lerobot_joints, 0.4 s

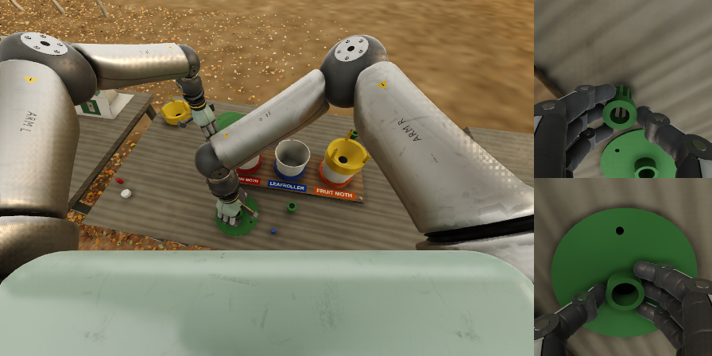R joints 97 -12 -114 105 -63 0 56, 329 107 23, 0 0 -100, -86 51 0, 34, tips 0 -25 144, 23 20 145, 0 27 146, -23 20 145. L joints 99 21 -127 62 -63 22 -5, 664 247 55, 0 1 -100, 74 67 1, 28, tips 0 21 144, 23 -17 146, 0 -25 147, -23 -16 145. Torso joints 697. Base. Head 0 60. Camera 122 2 627, 50 0 -87, 0 -100 0
{"right_j1.pos": 97.3, "right_j2.pos": -12.1, "right_j3.pos": -114.5, "right_j4.pos": 104.7, "right_j5.pos": -63.1, "right_j6.pos": 0.4, "right_j7.pos": 55.9, "right_grip.pos": 27, "right_thumb_x.pos": 0.0, "right_thumb_y.pos": -24.7, "right_thumb_z.pos": 144.0, "right_index_x.pos": 23.0, "right_index_y.pos": 19.6, "right_index_z.pos": 145.3, "right_middle_x.pos": 0.0, "right_middle_y.pos": 26.8, "right_middle_z.pos": 146.4, "right_ring_x.pos": -23.0, "right_ring_y.pos": 20.0, "right_ring_z.pos": 145.3, "left_j1.pos": 99.0, "left_j2.pos": 21.2, "left_j3.pos": -126.7, "left_j4.pos": 61.6, "left_j5.pos": -63.5, "left_j6.pos": 22.2, "left_j7.pos": -5.0, "left_grip.pos": 22, "left_thumb_x.pos": 0.0, "left_thumb_y.pos": 20.8, "left_thumb_z.pos": 144.4, "left_index_x.pos": 23.0, "left_index_y.pos": -16.6, "left_index_z.pos": 145.6, "left_middle_x.pos": 0.0, "left_middle_y.pos": -25.2, "left_middle_z.pos": 147.3, "left_ring_x.pos": -23.0, "left_ring_y.pos": -16.1, "left_ring_z.pos": 145.3, "t1.pos": 697.3, "forward.pos": 0.0, "left.pos": 0.0, "turn_left.pos": 0.0, "pan.pos": -0.1, "tilt.pos": 60.1}

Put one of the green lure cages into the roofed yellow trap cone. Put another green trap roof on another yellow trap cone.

{"right_j1.pos": 102.7, "right_j2.pos": -8.3, "right_j3.pos": -108.3, "right_j4.pos": 109.7, "right_j5.pos": -66.9, "right_j6.pos": 5.1, "right_j7.pos": 58.4, "right_grip.pos": 15, "right_thumb_x.pos": 0.0, "right_thumb_y.pos": -17.3, "right_thumb_z.pos": 141.7, "right_index_x.pos": 23.0, "right_index_y.pos": 18.7, "right_index_z.pos": 145.1, "right_middle_x.pos": 0.0, "right_middle_y.pos": 18.1, "right_middle_z.pos": 144.4, "right_ring_x.pos": -23.0, "right_ring_y.pos": 19.1, "right_ring_z.pos": 144.9, "left_j1.pos": 99.0, "left_j2.pos": 21.2, "left_j3.pos": -126.7, "left_j4.pos": 61.7, "left_j5.pos": -63.5, "left_j6.pos": 22.1, "left_j7.pos": -4.9, "left_grip.pos": 11, "left_thumb_x.pos": 0.0, "left_thumb_y.pos": 14.2, "left_thumb_z.pos": 142.6, "left_index_x.pos": 23.0, "left_index_y.pos": -16.3, "left_index_z.pos": 145.7, "left_middle_x.pos": 0.0, "left_middle_y.pos": -13.2, "left_middle_z.pos": 144.1, "left_ring_x.pos": -23.0, "left_ring_y.pos": -15.7, "left_ring_z.pos": 145.9, "t1.pos": 697.4, "forward.pos": 0.1, "left.pos": 0.0, "turn_left.pos": 0.0, "pan.pos": -0.1, "tilt.pos": 60.1}
